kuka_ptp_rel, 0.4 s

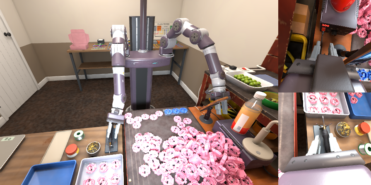R joints 3 58 52 48 -150 25 -45, 623 -267 715, 68 -25 -69, 2 -94 35, 32. L joints 27 41 54 48 83 16 -104, 600 389 802, 61 -1 -79, 0 -100 1, 30. Torso joints 682. Base. Camera 1097 -170 1303, -83 10 -54, 12 99 0

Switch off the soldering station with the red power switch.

R: PTP_REL {A1 -0.01, A2 0.09, A3 -0.09, A4 -0.03, A5 0.09, A6 -0.05, A7 -0.09}
L: PTP_REL {A1 -0.19, A2 4.92, A3 -4.93, A4 -0.62, A5 -2.36, A6 -0.02, A7 2.62}
L: GRIP(0.0)
